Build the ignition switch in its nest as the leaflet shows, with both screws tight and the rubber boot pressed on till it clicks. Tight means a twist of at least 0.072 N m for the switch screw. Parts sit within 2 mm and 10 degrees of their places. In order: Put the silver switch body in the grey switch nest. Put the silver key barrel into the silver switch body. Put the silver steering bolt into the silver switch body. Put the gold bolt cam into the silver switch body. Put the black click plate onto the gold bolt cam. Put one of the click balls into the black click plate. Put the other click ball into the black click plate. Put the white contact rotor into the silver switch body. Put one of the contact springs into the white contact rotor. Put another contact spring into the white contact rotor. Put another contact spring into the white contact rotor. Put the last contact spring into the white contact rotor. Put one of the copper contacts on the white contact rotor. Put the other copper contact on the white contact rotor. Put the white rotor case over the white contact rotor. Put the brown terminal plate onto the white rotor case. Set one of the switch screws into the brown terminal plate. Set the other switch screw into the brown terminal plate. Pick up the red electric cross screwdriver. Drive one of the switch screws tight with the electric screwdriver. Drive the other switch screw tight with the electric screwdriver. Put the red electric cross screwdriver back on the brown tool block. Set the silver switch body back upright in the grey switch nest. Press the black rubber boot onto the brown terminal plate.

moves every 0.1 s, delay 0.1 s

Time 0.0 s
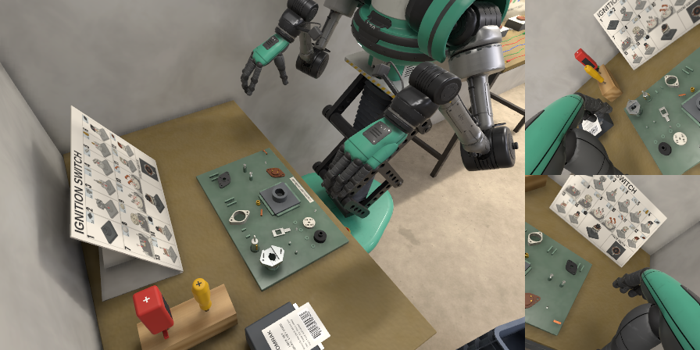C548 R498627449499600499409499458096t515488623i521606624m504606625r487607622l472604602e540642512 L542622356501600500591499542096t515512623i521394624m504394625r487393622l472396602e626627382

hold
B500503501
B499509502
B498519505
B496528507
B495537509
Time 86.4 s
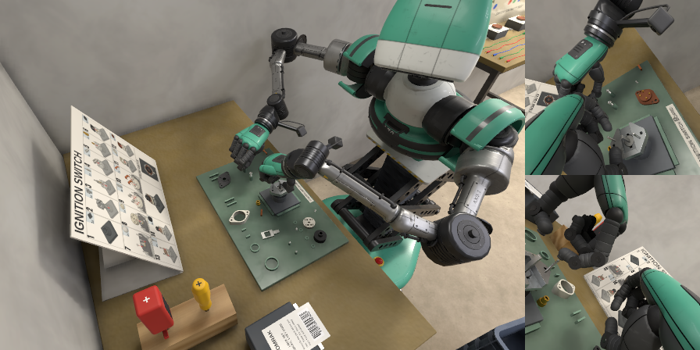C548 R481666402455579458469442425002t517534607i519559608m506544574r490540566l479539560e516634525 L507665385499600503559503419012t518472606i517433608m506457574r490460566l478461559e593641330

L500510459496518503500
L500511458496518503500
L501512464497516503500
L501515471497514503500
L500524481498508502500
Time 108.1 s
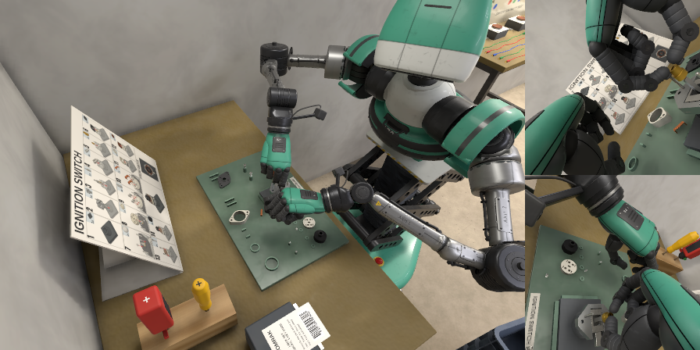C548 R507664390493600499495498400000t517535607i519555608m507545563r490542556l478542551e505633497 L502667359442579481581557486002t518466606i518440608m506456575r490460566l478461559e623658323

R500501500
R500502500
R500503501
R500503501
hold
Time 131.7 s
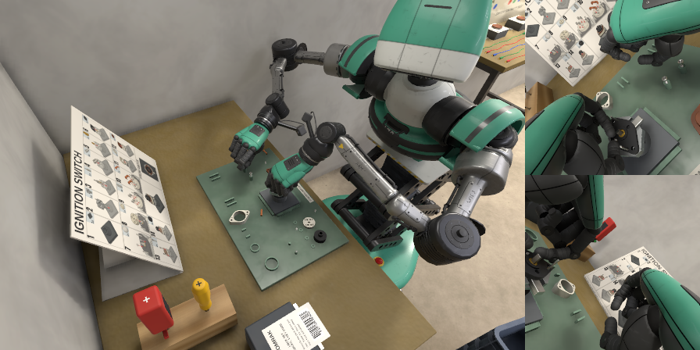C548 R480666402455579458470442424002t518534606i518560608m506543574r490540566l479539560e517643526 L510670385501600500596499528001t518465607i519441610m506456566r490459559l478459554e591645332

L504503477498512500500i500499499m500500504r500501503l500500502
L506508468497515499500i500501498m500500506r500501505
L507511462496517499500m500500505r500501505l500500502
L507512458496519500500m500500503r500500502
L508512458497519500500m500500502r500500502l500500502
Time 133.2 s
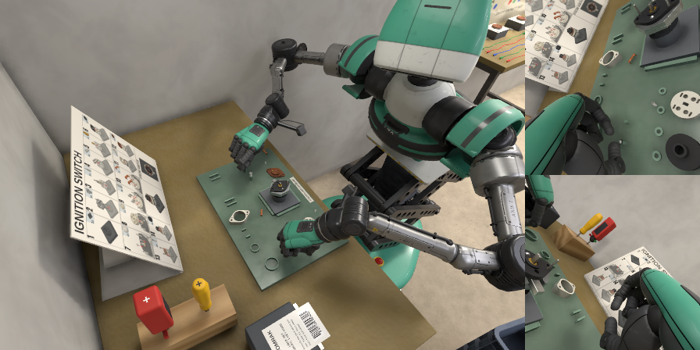C548 R480666402455579458470442424002t518534606i518560608m506543574r490540566l479539560e517643526 L517682345496599488594499466002t518466607i518440608m507457574r490460566l479461560e621647320

hold
L500503501
L500506501
L500508500
L500506500
L500504500
hold
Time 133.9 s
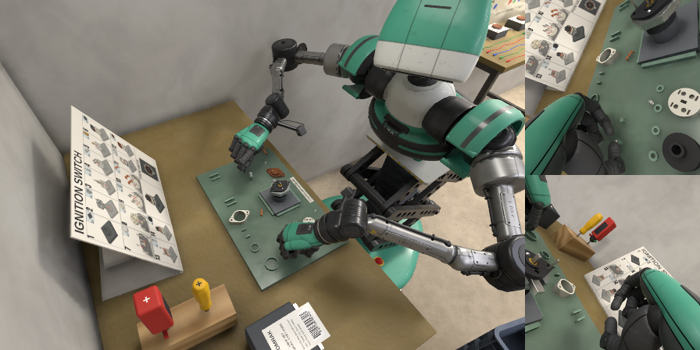C548 R480666402455579458470442424002t518534606i518560608m506543574r490540566l479539560e517643526 L517684345496599488594499466002t518466607i518440608m507457574r490460566l479461560e621648320

hold
hold
Lt499496500i500505500
hold
Lt500496500i501505500
Li501505500
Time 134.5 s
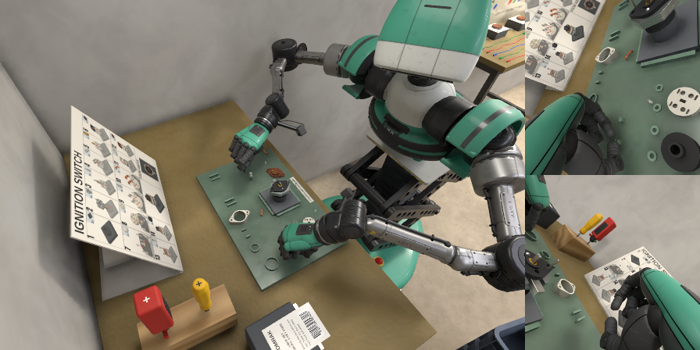C548 R480666402455579458470442424002t518534606i518560608m506543574r490540566l479539560e517643526 L517685345496599488594499466000t517462607i519445608m507457574r490460566l479461560e621648320

hold
Lt500501499i500501499r500500499
Lt500500498i500501498m500500497r500500497l500500498
hold
Lt501497499i501504499m500500497r500500497l500500497
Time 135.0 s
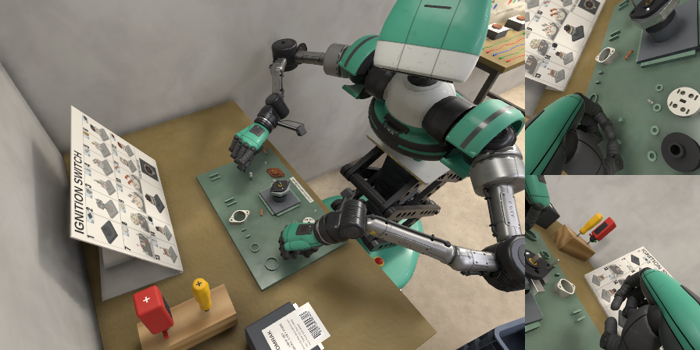C548 R480666402455579458470442424002t518534606i518560608m506543574r490540566l479539560e517643526 L517685345496599488594499466000t517463606i519447607m507457572r490460564l479461558e621648320

Li500503500m500500497r500500497
L500498500m500500497l500499498
L501496500t500497499r500499498
L500494500i501503498l500499499
L500492500
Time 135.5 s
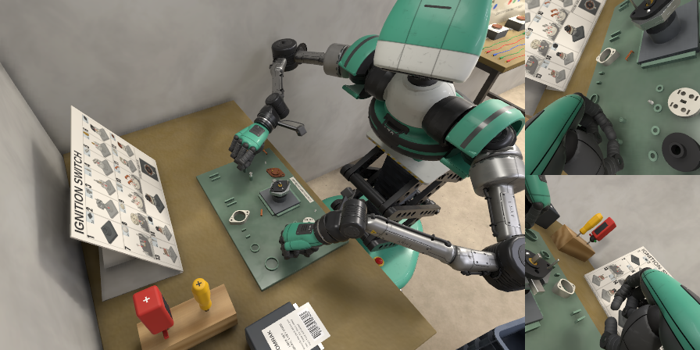C548 R480666402455579458470442424002t518534606i518560608m506543574r490540566l479539560e517643526 L517684345496599488594499466000t517463607i519448608m507456568r490459561l479460555e621647320

L500492500
hold
hold
hold
L499497507500498500500
L497494514500495500500
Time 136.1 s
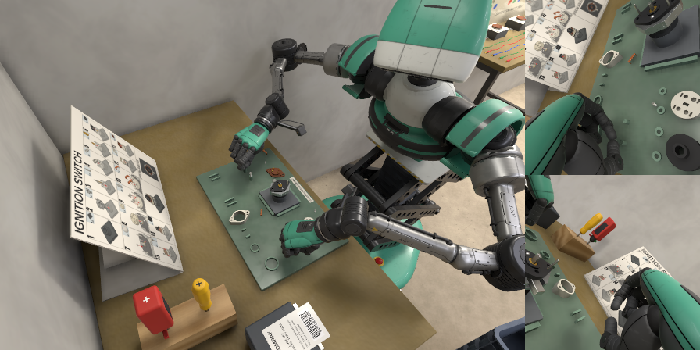C548 R480666402455579458470442424002t518534606i518560608m506543574r490540566l479539560e517643526 L517682345496599488594499466000t517463607i520448608m507457568r491459560l478460555e621647320

L495489525500491500500
L493485532500488500500
L491481540500485500500e470494507
L490480545500483500500e463492510
L489478547500482500500
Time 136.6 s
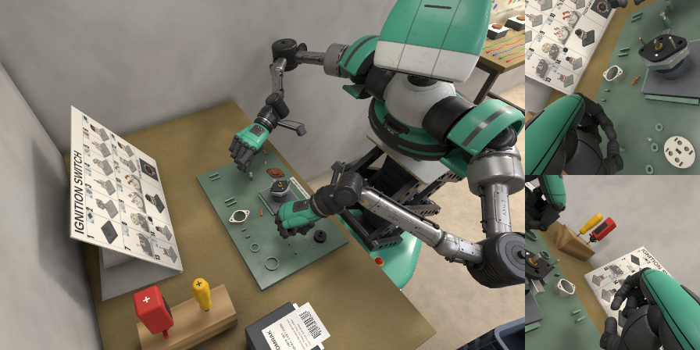C548 R480666402455579458470442424002t518534606i518560608m506543574r490540566l479539560e517643526 L513675360499599487599499485000t517463607i520448608m507457568r491459560l478460555e609645323

L489479548500481500500
L489478548499481500500
L489479547499482500500
L490482541500483500500m500499499r499499499l500500499
L492488533500486500500e468488526
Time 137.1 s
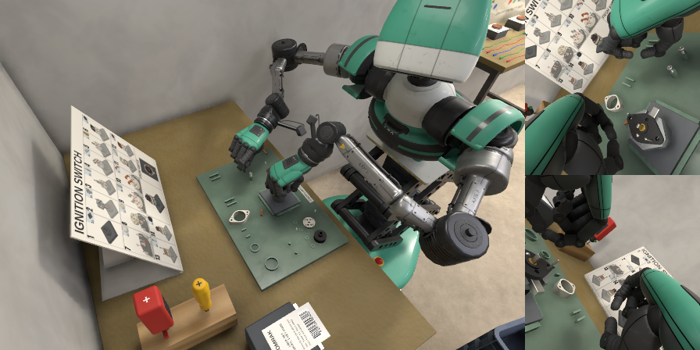C548 R480666402455579458470442424002t518534606i518560608m506543574r490540566l479539560e517643526 L508664384503599487598499517000t517463607i520448608m507456568r490459560l478460555e585640336

L496502520500492500500m500500499e483495516
L499514510e495503506
L501519502
L500515500
L500507500
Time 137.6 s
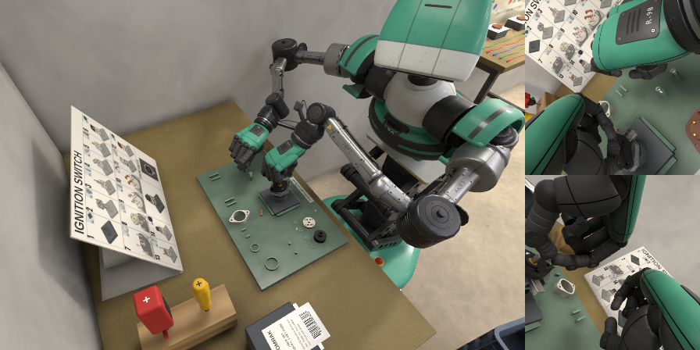C548 R480666402455579458470443424002t518534606i518560608m506543574r490540566l479539560e517643526 L507668391504599488596499527000t517463607i520448608m507456567r490458559l478460554e581641340

hold
hold
hold
L500500500
L500501500
L500501500
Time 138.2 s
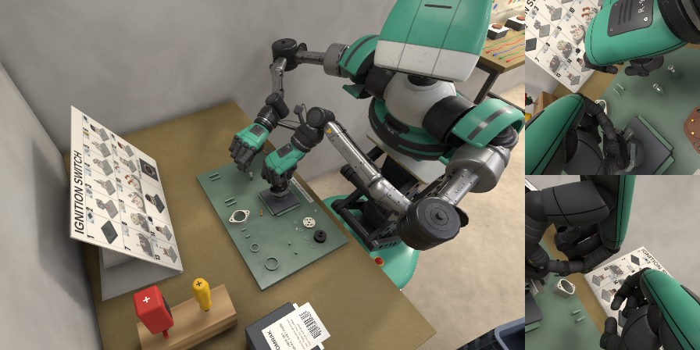C548 R480666402455579458470442424002t518534606i518560608m506543574r490540566l479539560e517643526 L506669392504599488596499527000t517463607i520448608m507456567r490458559l478460554e582641340

L500502500
hold
L500501500
hold
hold
Lt500498499i500502499
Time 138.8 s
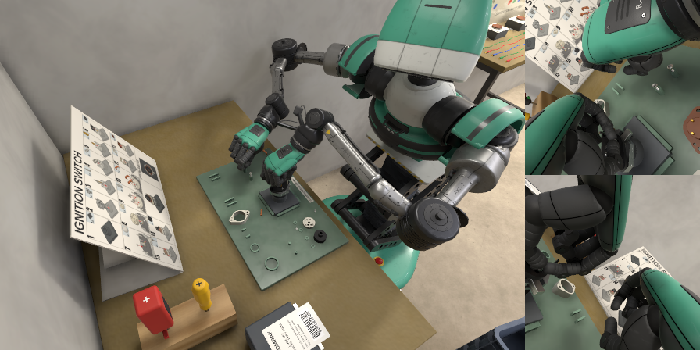C548 R480666402455579458470442424002t518534606i518560608m506543574r490540566l479539560e517643526 L506670392504599488596499527000t517463607i520448608m507456567r490458559l478460554e582642340

Lt500499500i500501500
L500500500t500501500i500499500
Lt500502500i500498500
Lt500503500i500497500
Lt500502500i499495500m500500503r500500502l500500502
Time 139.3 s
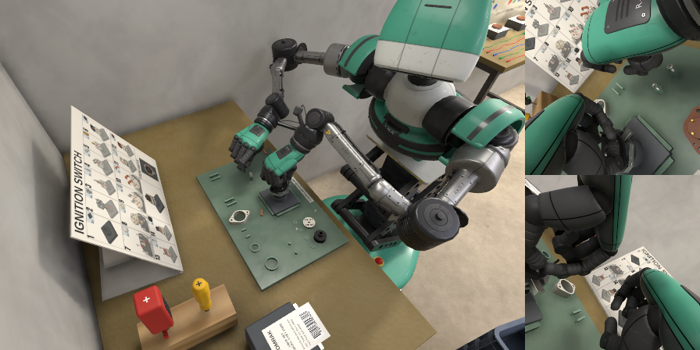C548 R480666402455579458470442424002t518534606i518560608m506543574r490540566l479539560e517643526 L506670392504599488596499527000t517464607i519446608m507456567r490458559l478460554e582642340

Lt500499500m500500505r500502503l501502503
Lm500500506r500502504
Lm500500502r500501503l501501503
Lm499500502
Lr500500502
Lm500500502r500500502l500500501
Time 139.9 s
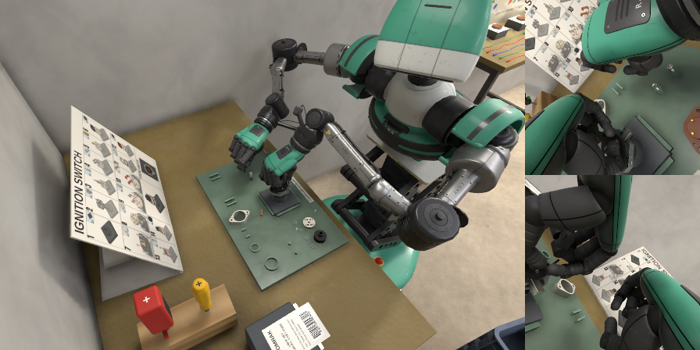C548 R480666402455579458470442424002t518534606i518560608m506543574r490540566l479539560e517643526 L506670392504599488596499527000t517464607i518442608m506456573r490460564l479461559e582642340

hold
L501498500t500503500i499498500
L501492499t500508500i499492499
L503485497t500513500i499487499
L510482489501502500500t499510499i498487500
L519486480502505501500t499509500i499492500
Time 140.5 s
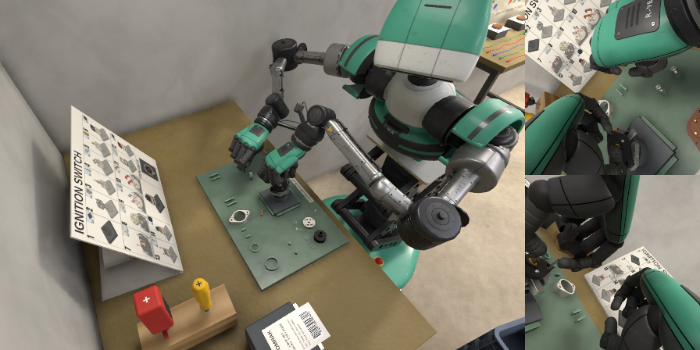C548 R480666402455579458470442424002t518534606i518560608m506543574r490540566l479539560e517643526 L508665390504599488597499526017t517475606i517430608m506456574r490460566l478461559e583640338

L529498469503508501500
L535509462504510500500t500503500
L537515459505511500500e565510466
L535518462505511500500
L526527473503507500500
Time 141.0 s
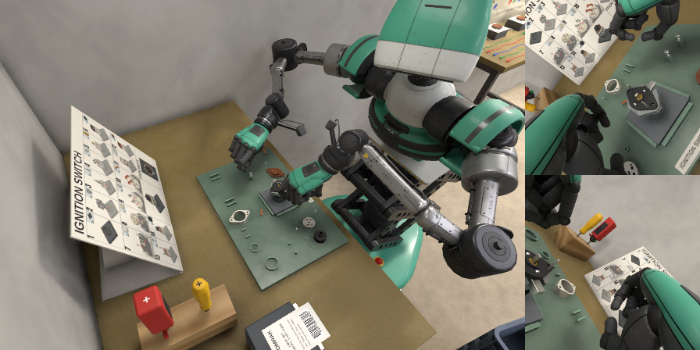C548 R480666402456579458470442424002t518534606i518560608m506543574r490540566l479539560e517643526 L524669372501600494600500510023t517480606i517426608m506456574r490460566l478461559e610644323

L515535485
L506534495
L501525498
L500512500
L500504500501500500500
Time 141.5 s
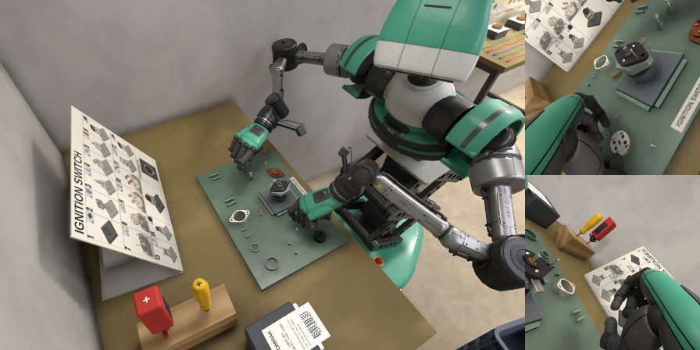C548 R480666402455579458470442424002t518534606i518560608m506543574r490540566l479539560e517643526 L528683368501600495600499507023t517480606i517426608m506456574r490460566l478461559e619649321

hold
L500500500500500500500
hold
hold
L500502500
L501506500500501500500
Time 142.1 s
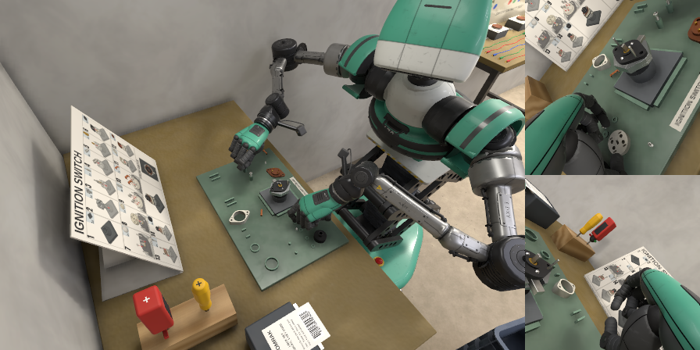C548 R480666402455579458470442424002t518534606i518560608m506543574r490540566l479539560e517643526 L528683368501600495600500507023t517480606i517426608m506456574r490460566l478461559e619649321

L501508500
L500506500
L500503500
hold
hold
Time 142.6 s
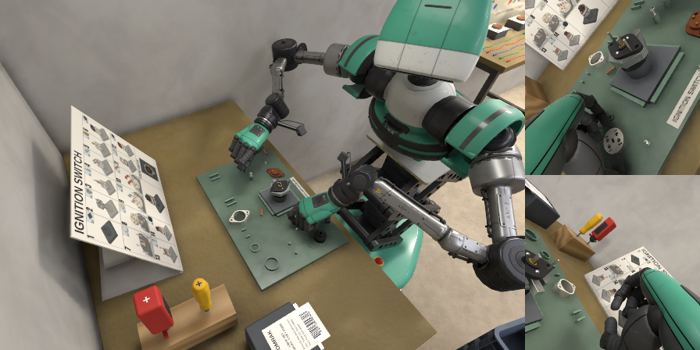C548 R480666402455579458470442424002t518534606i518560608m506543574r490540566l479539560e517643526 L528686368501600496600499506023t517480606i517426608m506456574r490460566l478461559e620650321

hold
L500500500t500495500i500505500
hold
Li501505500
Lt501498500i501505500
Lt500503500i500501500
Lt500500499i500502499m500500499r500500499
Lt500496498i501504498m500500497r500500497l501499498
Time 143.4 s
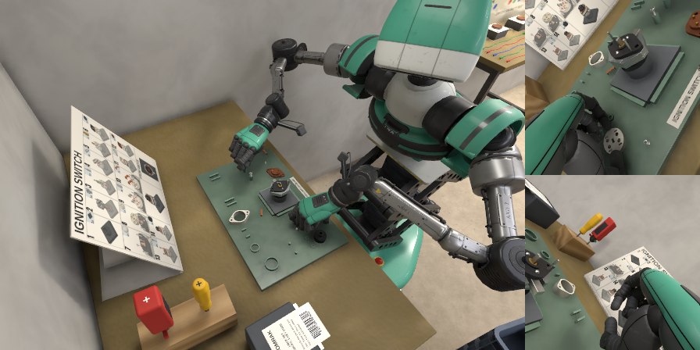C548 R480666402455579458470442424002t518534606i518560608m506543574r490540566l479539560e517643526 L528686368501600496600499506018t517477606i517432608m506456574r490460566l478461559e620650321

Lt500493499i501506498
Lm500500497r500500497l501499497
Li501507498m500500497r500500497
L500499500t501494498m500500497l500500498
L500497500m500500497r500500497l500500498
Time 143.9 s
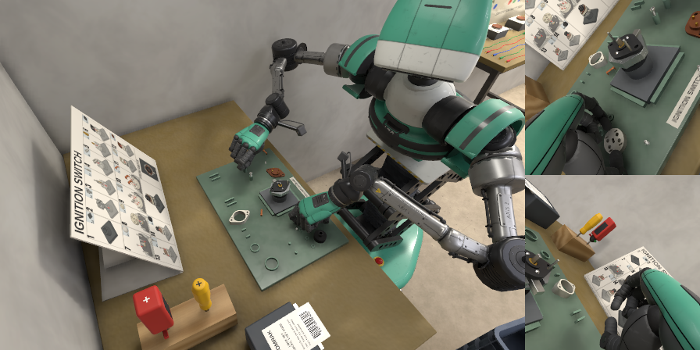C548 R480666402455579458470442424002t518534606i518560608m506543574r490540566l479539560e517643526 L528686368501600496600499506016t517476607i517433608m506456570r490460562l479460556e620650321

L500494500
L500492500m500500497r500499497l500499498
L501493500
L501496500t500494497m500500497r500499498l500499498
L500498500
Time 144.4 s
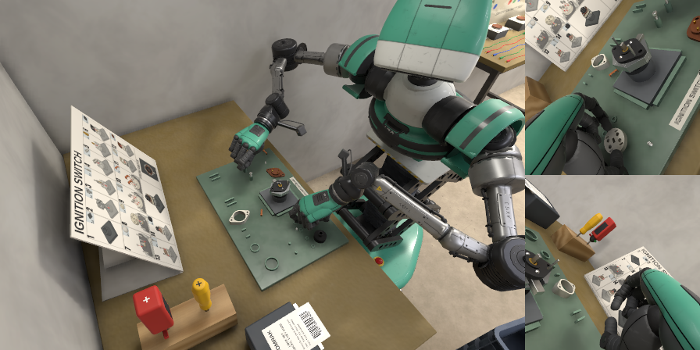C548 R480666402455579458470442424002t518534606i518560608m506543574r490540566l479539560e517643526 L528683368501600496600499506016t517476607i517433608m507456566r490459558l478459553e620650321

hold
Lm500499499r500499499l500499499
L500499500
L500492501
L498485502r499499499
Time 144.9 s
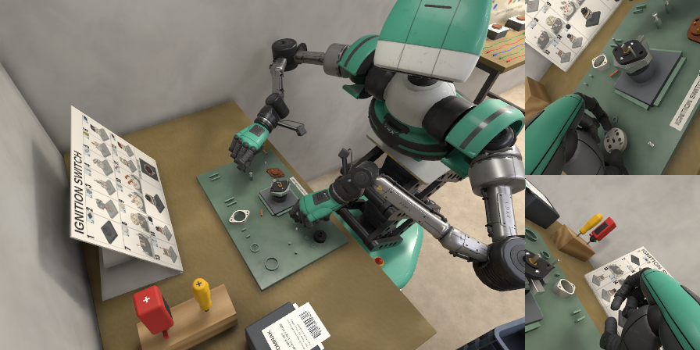C548 R480666402455579458470442424002t518534606i518560608m506543574r490540566l479539560e517643526 L528682368501600496600499506017t517475607i517432608m507455563r490458556l478458551e619649321

L495480506500503500500
L491480509500506500500
L492485509500511500500e491493500
L494491507500516500500
L494494507500519500500
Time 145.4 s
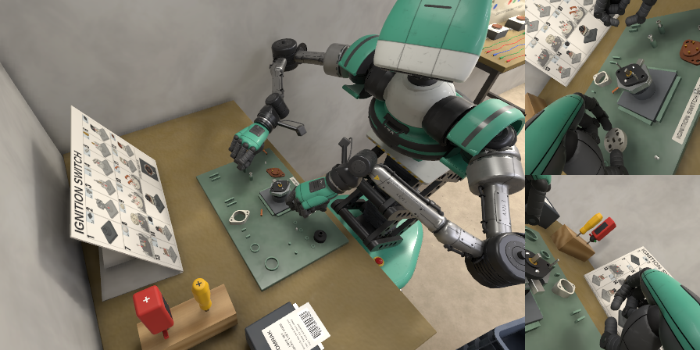C548 R480666402455579458470442424002t518534606i518560608m506543574r490540566l479539560e517643526 L524674371500600495600499492017t517475607i517432608m507455563r489457556l478458551e615646322

L491492509501520500500
L489491512501519501500
R500500500 L488490513501519501500
L488491513501519500500
L488490512501519500500
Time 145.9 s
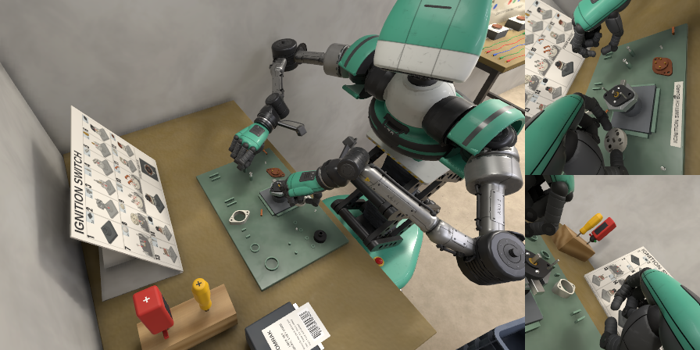C548 R480666402455579458470442424002t518534606i518560608m506543574r490540566l479539560e517643526 L519670377499600497591500459017t517475607i517432608m507455563r489457556l478458551e609646324

L489491512501519500500
L489490512500519501500
L488490512500520501500
L488490512500520500500
L488491513501519500500e478494511
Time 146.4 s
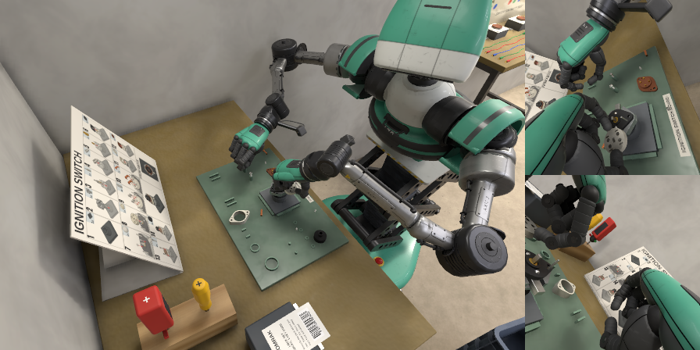C548 R480666402455579458470442424002t518534606i518560608m506543574r490540566l479539560e517643526 L514666383498600498574500433017t517475607i517432608m507455563r489457556l478458551e601646327

L489491513501519500500
L489491511500518500500
L491493510500517500500
L493498508500512500500
L495504505500507500500
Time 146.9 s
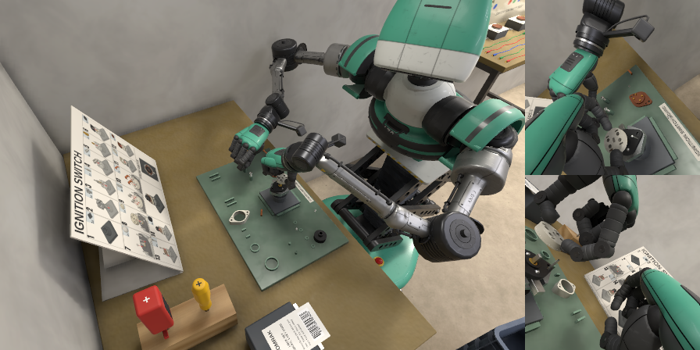C548 R480666402455579458470442424002t518534606i518560608m506543574r490540566l479539560e517643526 L508662389498600500549501413017t517475607i517432608m507455563r489457556l478458551e590644333

L498509502t499495498
L500512500
L500508500
hold
hold
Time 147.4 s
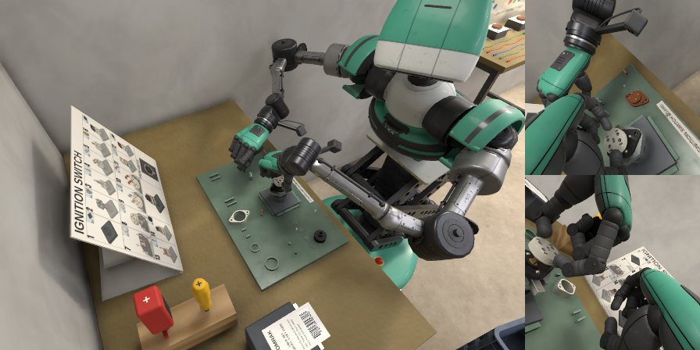C548 R480666402455579458470442424002t518534606i518560608m506543574r490540566l479539560e517643526 L507666390498600500546501411016t517475607i517432608m507455563r489457556l478458551e588645335

hold
L501500500501499499500
L501501500502498499500
L500502500502498499500
L500503500
L500503500
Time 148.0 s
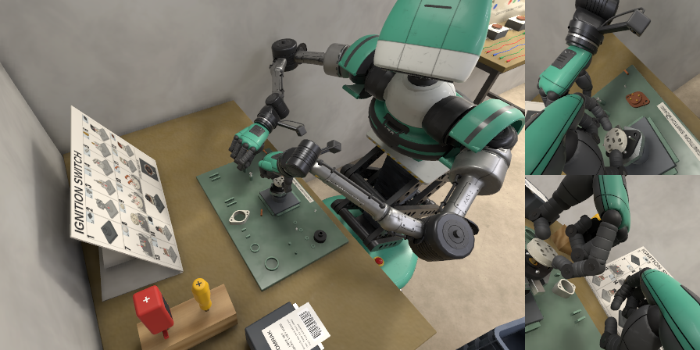C548 R480666402455579458470442424002t518534606i518560608m506543574r490540566l479539560e517643526 L507666390499600502548502412016t517475607i517432608m507455563r489457556l478458551e588646335

L501503500
hold
hold
hold
L500502500
L500504500
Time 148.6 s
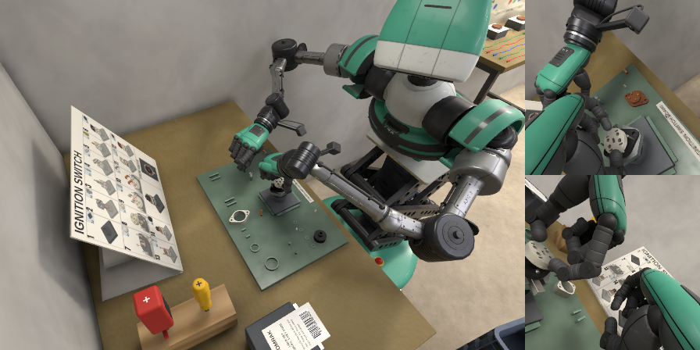C548 R480666402455579458470442424002t518534606i518560608m506543574r490540566l479539560e517643526 L507667390499600502548502412016t517475607i517432608m507455563r489457556l478458551e589647335

L500504500
L500502500
L500501500
hold
hold
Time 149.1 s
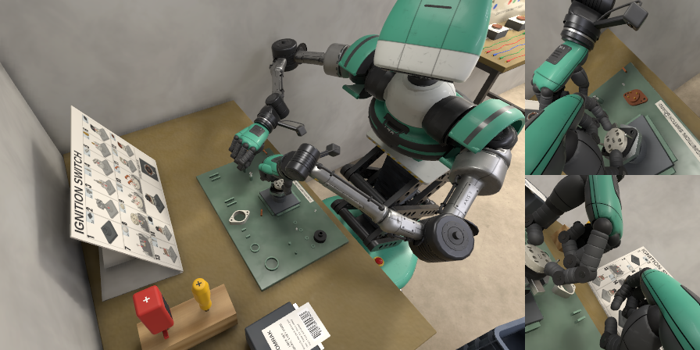C548 R480666402455579458470442424002t518534606i518560608m506543574r490540566l479539560e517643526 L507669390499600502548502412016t517475607i517432608m507455563r489457556l478458551e589647335

hold
hold
hold
hold
hold
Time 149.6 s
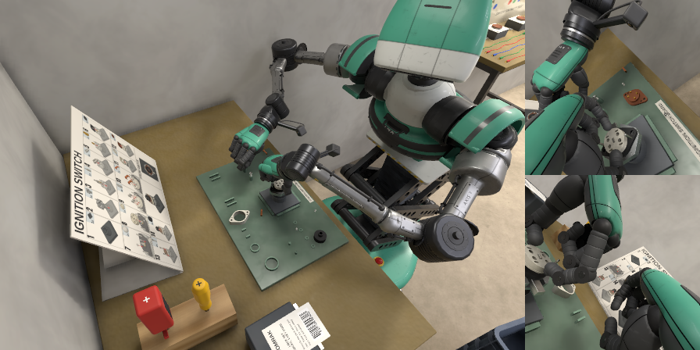C548 R480666402455579458470442424002t518534606i518560608m506543574r490540566l479539560e517643526 L507669390499600502548502412016t517475607i517432608m507455563r489457556l478458551e589647335

hold
Lt500497499i501504499
Lt499500500i500501500
Lt500501500i500499500
Lt500502500i500498500
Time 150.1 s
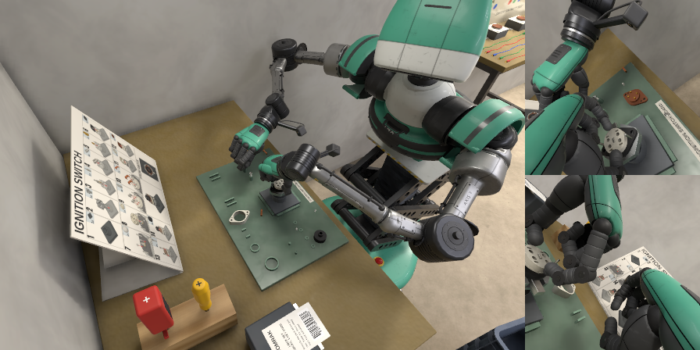C548 R480666402455579458470442424002t518534606i518560608m506543574r490540566l479539560e517643526 L507669390499600502548502412017t516476607i517432608m507455563r489457556l478458551e589647335

Lt500503500i500497500
Li499496500m500501505r500500503l501502503
Li499497499m500502507r500501504l500501503
Lm500501507r501502507l500501504
Lt500500499m500500506r500500504
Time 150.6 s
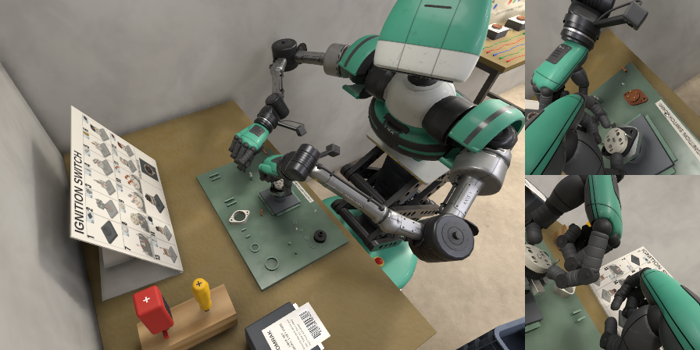C548 R480666402455579458470442424002t518534606i518560608m506543574r490540566l479539560e517643526 L507669390499600502548502412021t516479607i517428608m507457570r490459560l478459554e589647335

Lr500500504
Lr500500502l500500502
Li500501500m500500501r500500502
Lr500500502
L501499500t500497500i500503500r500501502l501501503
L501493500t501492500i501508500
L503486499t501489500i501512500
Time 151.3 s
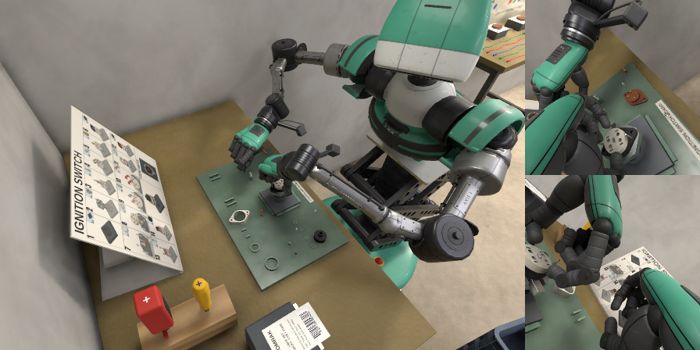C548 R480666402455579458470442424002t518534606i518560608m506543574r490540566l479539560e517643526 L507669390499600502548502412019t517477606i517430608m506457574r490460566l478460559e589647335

L512483495t501491500i501507500
L524487490499501499500t500494500i500505500
L535498485499503499500t499505499i500501499r500500499l500500499
L542511483499504500500t500506500i500502500l501500500e537506479
L545521482499504500500t500500501
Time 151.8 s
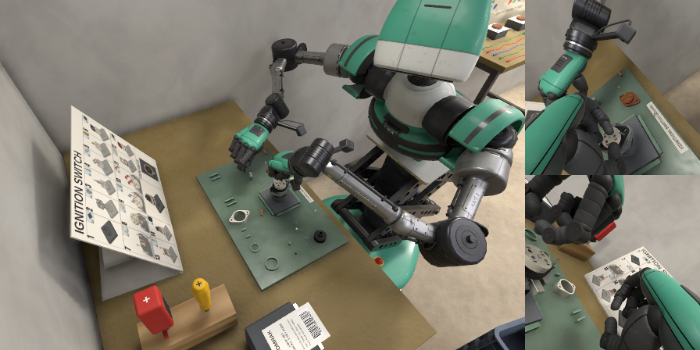C548 R480666402455579458470442424002t518534606i518560608m506543574r490540566l479539560e517643526 L518664385499600500545501411006t517469606i518440607m507457574r490460566l478461559e599647328

L541525483499504499500t500497501
L528530489t500496500
L514533495t500500499i500502500
L504530499t501498498i501504498m500500499r500500499l500500499
L501521499t500499500i500501500m500500501r500500501l500501500
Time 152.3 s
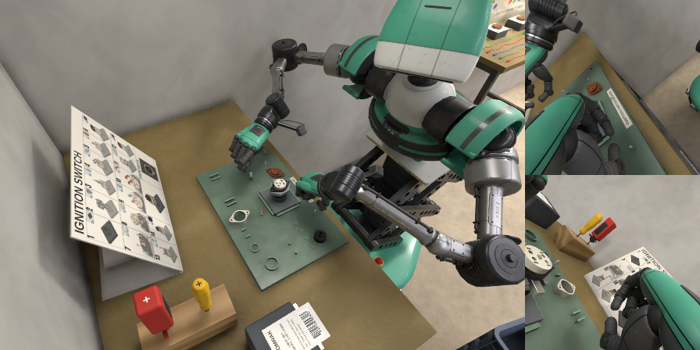C548 R480666402455579458470442424002t518534606i518560608m506543574r490540566l479539560e517643526 L532678379499600499542500409004t517468606i518442608m507457574r490460566l479461560e613653324

L500511499t500497499i500501499m500499500r500500499l500500499
Lt500499501i500498501m500500501r500500501l500500501
L500500501
Li500498501
hold
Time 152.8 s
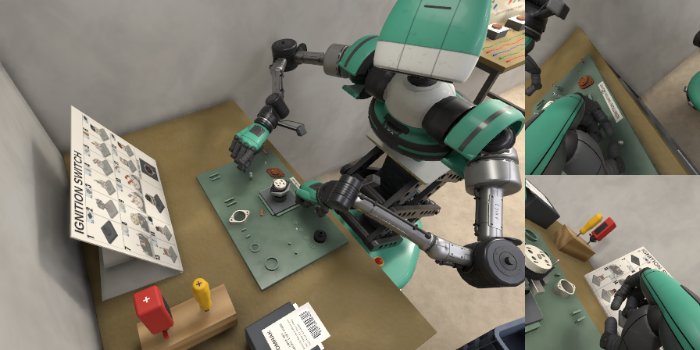C548 R480666402455579458470442424002t518534606i518560608m506543574r490540566l479539560e517643526 L532683379500600499542499409001t518466606i519442608m507457574r490460566l479461560e614654324

L500501500
L501504500
L501507500
L501507500
L500505500
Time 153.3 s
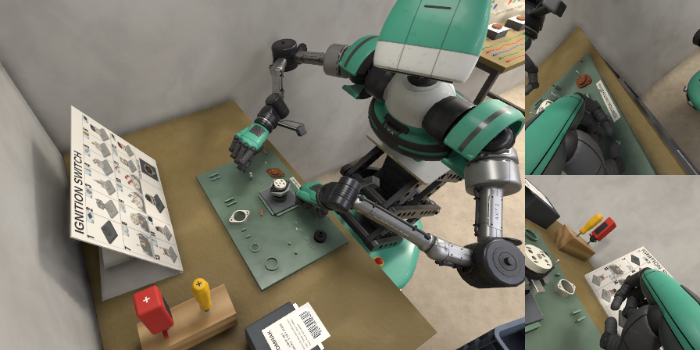C548 R480666402455579458470442424002t518534606i518560608m506543574r490540566l479539560e517643526 L532685379500600499542499409002t518466607i519441608m507457574r490460566l479461560e614655324

hold
hold
hold
L501500500
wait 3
Lt500495500i500505500
hold
Li501505500
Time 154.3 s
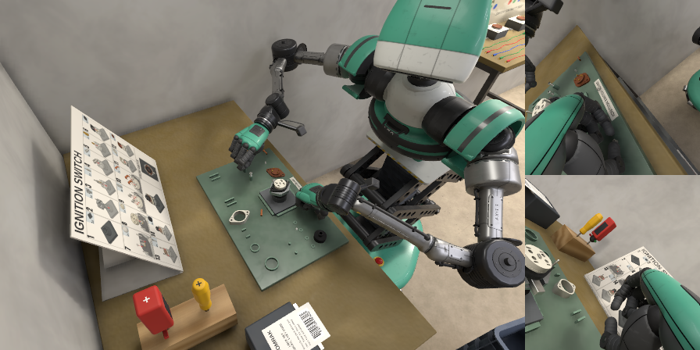C548 R480666402455579458470442424002t518534606i518560608m506543574r490540566l479539560e517643526 L532686379500600499542499409000t518465607i519442608m507457574r490460566l479461560e614655324

Li501505500
Lt500499500
Lt500501499i500501499
Lt500498497i500502497m500500498r500500498l500500498
Li500502498m500500497r500500497
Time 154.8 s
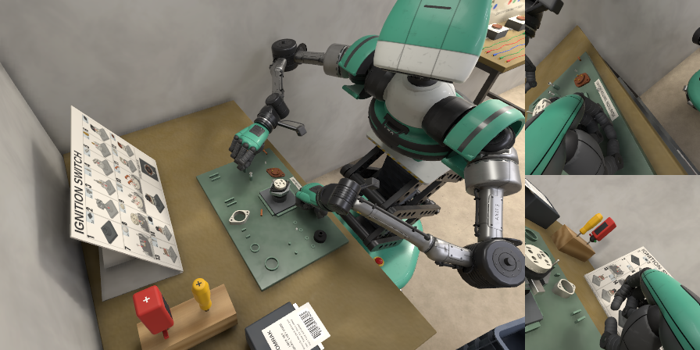C548 R480666402455579458470442424002t518534606i518560608m506543574r490540566l479539560e517643526 L532686379500600499542499409000t518462607i519447608m507457574r490460566l479461560e614655324

Lt500496499i500503499m500500497r500500497l501500497
Lm500500497r500500497
Lt500497499i500502499m500500497r500500497l501500497
Lr500499498
L500499500m500499498l500499499
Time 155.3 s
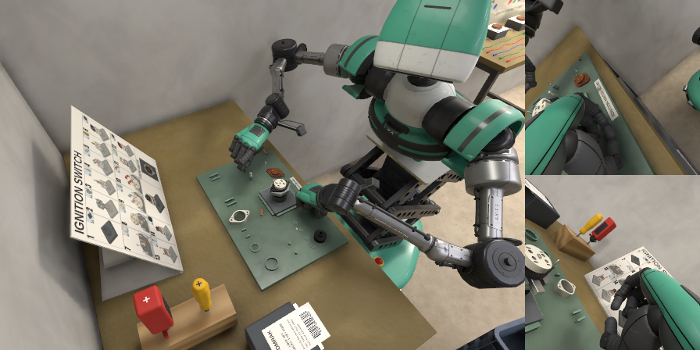C548 R480666402455579458470442424002t518534606i518560608m506543574r490540566l479539560e517643526 L532686379500600499542499409000t517462607i519447608m507457569r490460562l479461556e614655324

L500496500t501498499r500499499
L500494500
L500492501
L500493501
hold
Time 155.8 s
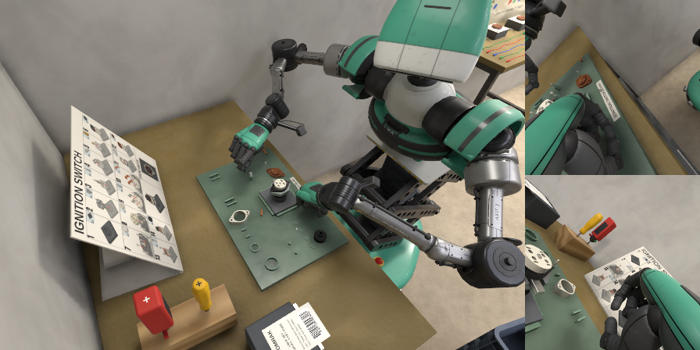C548 R480666402455579458470442424002t518534606i518560608m506543574r490540566l479539560e517643526 L532683379500600499542499409000t518462606i519447608m507456568r490459561l479460555e614654324

hold
L501499500
hold
L500498500
L499492500
L498484501
